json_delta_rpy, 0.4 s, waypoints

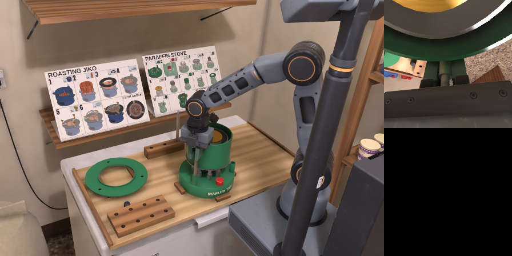R 359 214 206, 1 0 -100, -83 -56 -1, 12. Base. Camera -493 789 925, 72 -47 -52, -52 -85 5

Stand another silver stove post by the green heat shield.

{"arm": {"position": {"x": 0.0, "y": 0.2, "z": 1.0}, "rotation": {"roll": -0.1, "pitch": 0.0, "yaw": 0.0}, "grip": 0.29}, "base": {"forward": 0.3, "left": 0.0, "turn_left": 0.0}}
